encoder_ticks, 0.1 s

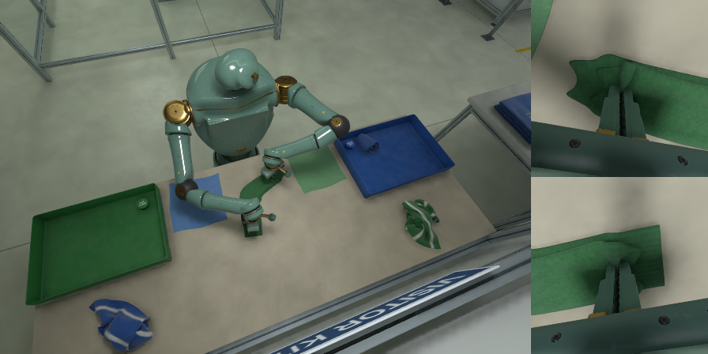R joints 76 15 -63 80 107 -128 24, 562 -74 22, 0 0 -100, 98 -22 -1, 3. L joints 114 23 -118 126 112 -83 144, 361 104 21, -4 11 -99, 34 -93 -11, 3. Torso joints 231. Base. Camera 858 -163 1094, -42 19 -89, 34 94 4
2914,2215,1328,2955,3263,586,2324,3,3350,2312,700,3487,3322,1102,3692,3,231,0,0,2048

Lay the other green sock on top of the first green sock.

2913,2215,1328,2955,3262,587,2324,0,3333,2365,710,3524,3250,1136,3686,0,231,0,0,2048
